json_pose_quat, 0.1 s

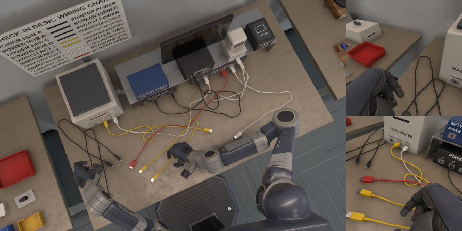R 328 22 824, -19 43 -88, 97 25 -9, 13, tips 14 27 124, 15 67 126, 6 44 74, -10 40 66, -22 39 60. L 457 331 873, 38 -29 -88, -61 -79 0, 13, tips 17 -27 107, 17 -67 108, 7 -43 74, -10 -40 66, -22 -39 59. Base. Camera 302 36 1996, 17 -8 -98, -42 -91 0
{"right": {"position": [0.328, 0.022, 0.824], "rotation": [0.215, -0.604, -0.759, -0.114], "gripper": 0.013, "thumb": [0.014, 0.027, 0.124], "index": [0.015, 0.067, 0.126], "middle": [0.006, 0.044, 0.074], "ring": [-0.010, 0.040, 0.066], "little": [-0.022, 0.039, 0.060]}, "left": {"position": [0.457, 0.331, 0.873], "rotation": [0.079, 0.919, -0.311, 0.231], "gripper": 0.013, "thumb": [0.017, -0.027, 0.107], "index": [0.017, -0.067, 0.108], "middle": [0.007, -0.043, 0.074], "ring": [-0.010, -0.040, 0.066], "little": [-0.022, -0.039, 0.059]}, "base": [0.000, 0.000, 0.000]}

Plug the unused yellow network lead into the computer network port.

{"right": {"position": [0.321, 0.065, 0.811], "rotation": [0.200, -0.567, -0.788, -0.132], "thumb": [0.015, 0.027, 0.124], "index": [0.015, 0.066, 0.125]}, "left": {"index": [0.017, -0.068, 0.108], "middle": [0.007, -0.043, 0.075], "little": [-0.022, -0.039, 0.060]}}
